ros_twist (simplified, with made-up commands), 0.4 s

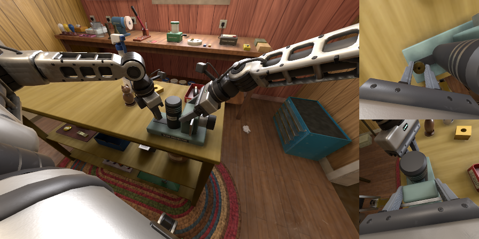R 417 164 1011, -11 67 -73, 99 16 0, 79. L 396 287 961, 19 -9 -98, -44 -90 0, 28. Base. Head 27 45. Camera 113 37 1295, 63 32 -71, 45 -89 0

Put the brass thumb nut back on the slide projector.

right_twist: {linear: {x: 0.000, y: 0.000, z: 0.000}, angular: {x: 0.00, y: 0.00, z: 0.00}}
right_gripper: {position: 0.069}
left_twist: {linear: {x: 0.001, y: 0.000, z: -0.018}, angular: {x: 0.00, y: 0.00, z: 0.00}}
left_gripper: {position: 0.026}
cmd_vel: {linear: {x: 0.000, y: 0.000}, angular: {z: 0.000}}
head: {pan: 0.00, tilt: 0.00}
